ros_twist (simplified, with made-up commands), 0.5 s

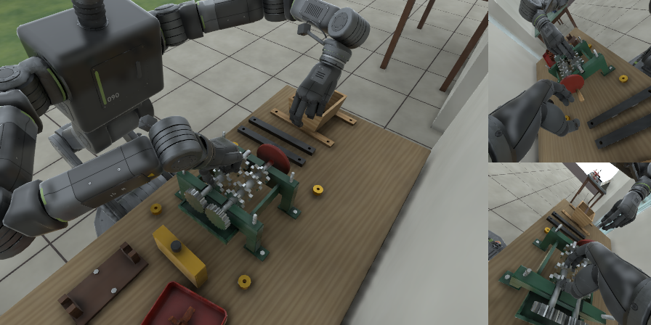R 476 -34 915, -1 2 -100, -1 100 2, 31, tips 15 23 124, 23 70 125, 6 69 126, -10 43 56, -22 42 51. L 540 225 957, -1 0 -100, -1 100 0, 37, tips 15 -21 124, 24 -73 125, 6 -72 125, -10 -40 66, -21 -39 59. Base. Camera 781 -344 1455, -39 53 -76, 78 62 3

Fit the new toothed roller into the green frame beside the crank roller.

right_twist: {linear: {x: 0.000, y: 0.001, z: -0.012}, angular: {x: 0.00, y: 0.00, z: 0.00}}
right_gripper: {position: 0.016}
right_thumb: {thumb_x: -0.004, thumb_y: -0.045, thumb_z: 0.016}
right_index: {index_x: 0.002, index_y: 0.020, index_z: 0.006}
right_middle: {middle_x: 0.001, middle_y: 0.023, middle_z: 0.010}
right_ring: {ring_x: 0.000, ring_y: 0.000, ring_z: 0.000}
right_little: {little_x: 0.000, little_y: 0.000, little_z: 0.000}
left_twist: {linear: {x: 0.000, y: 0.000, z: 0.001}, angular: {x: 0.00, y: 0.00, z: 0.00}}
left_gripper: {position: 0.037}
left_thumb: {thumb_x: 0.000, thumb_y: 0.000, thumb_z: 0.000}
left_index: {index_x: 0.000, index_y: 0.000, index_z: 0.000}
left_middle: {middle_x: 0.000, middle_y: 0.000, middle_z: 0.000}
left_ring: {ring_x: 0.000, ring_y: 0.000, ring_z: 0.000}
left_little: {little_x: 0.000, little_y: 0.000, little_z: 0.000}
cmd_vel: {linear: {x: 0.000, y: 0.000}, angular: {z: 0.000}}
